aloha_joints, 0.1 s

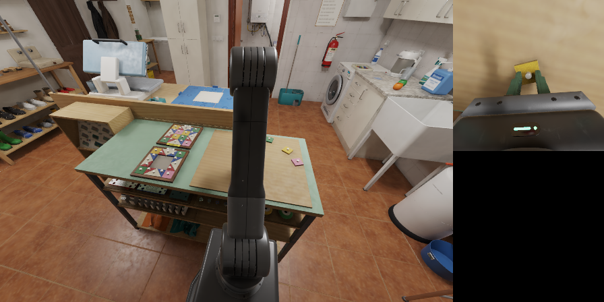R joints -9 41 97 0 42 -6, 513 5 33, 0 0 -100, 26 -97 0, 28. Torso joints 478. Base. Head 11 42. Camera -86 17 666, 73 15 -67, 20 -98 0
[-0.155, 0.708, 1.695, 0.001, 0.741, -0.107, 0.26, 0.478, 0.000, 0.000, 0.000, 0.197, 0.732]

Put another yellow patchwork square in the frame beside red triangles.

[-0.155, 0.707, 1.695, 0.001, 0.741, -0.107, 0.00, 0.478, 0.000, 0.000, 0.000, 0.197, 0.732]
